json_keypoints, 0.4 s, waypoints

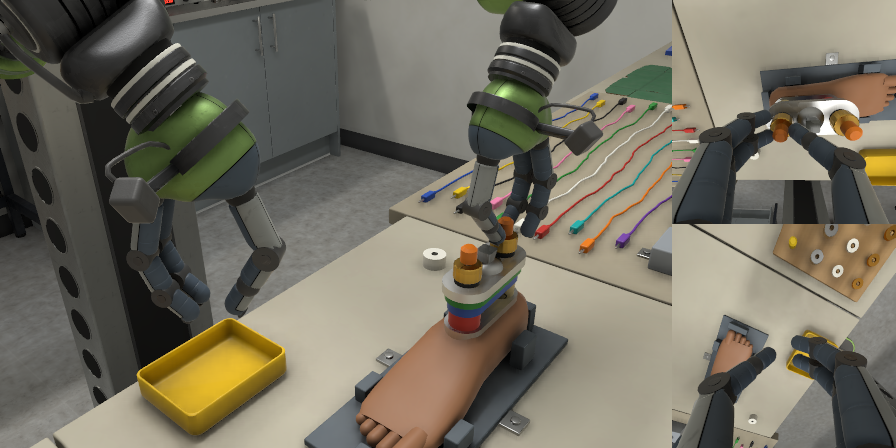R 529 -270 199, 0 0 -100, -85 -52 0, 17, tips 0 -17 145, 12 16 147, -12 16 147. L 613 35 157, 2 7 -100, -18 -98 -7, 17, tips 0 14 145, 12 -23 150, -12 -18 148. Base. Camera 866 -499 464, -60 65 -47, 75 66 -4
{"right": {"points": [528.9, -270.2, 319.4, 544.7, -260.8, 199.4, 513.6, -279.9, 199.4], "thumb": [0.0, -17.3, 145.2], "index": [11.5, 16.4, 146.9], "middle": [-11.5, 16.4, 146.9]}, "left": {"points": [611.7, 26.7, 276.8, 610.2, 17.1, 155.8, 616.7, 53.0, 158.4], "thumb": [0.0, 13.6, 144.9], "index": [11.5, -22.6, 149.7], "middle": [-11.5, -17.6, 147.6]}, "base": [0.0, 0.0, 0.000]}

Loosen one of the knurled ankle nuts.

{"right": {"points": [529.8, -270.0, 319.0, 545.7, -260.7, 199.0, 514.3, -279.9, 199.0], "thumb": [0.0, -17.5, 146.0], "index": [11.5, 16.7, 147.0], "middle": [-11.5, 16.7, 147.0]}, "left": {"points": [619.1, 30.6, 272.1, 625.7, 25.1, 151.3, 600.9, 46.8, 153.5], "thumb": [0.0, 17.3, 146.0], "index": [11.5, -15.7, 146.3], "middle": [-11.5, -12.5, 145.5]}, "base": [0.0, 0.1, 0.000]}
